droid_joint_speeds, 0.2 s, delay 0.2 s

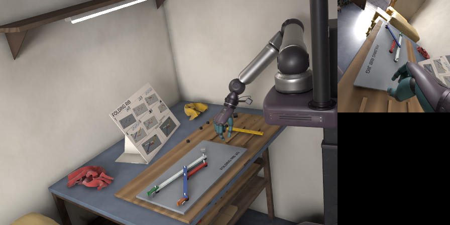R joints 78 84 53 115 -66 24 -53, 398 -59 837, 1 -1 -100, 46 89 0, 11, tips 15 29 124, 15 65 126, 6 44 74, -10 40 66, -21 39 59. Torso joints 796. Base. Camera -252 1378 1661, 50 -77 -38, -86 -47 -18

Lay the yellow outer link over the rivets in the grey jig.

[0.24, 0.16, 0.17, -0.54, 0.26, 0.81, -0.94, 0.89, 0.000, 0.000, 0.000, 0.000, 0.000, 0.000, 0.000, 0.000, 0.000, 0.000, 0.000, 0.000, 0.000, 0.000, 0.000, 0.007, 0.000, 0.000, 0.00]
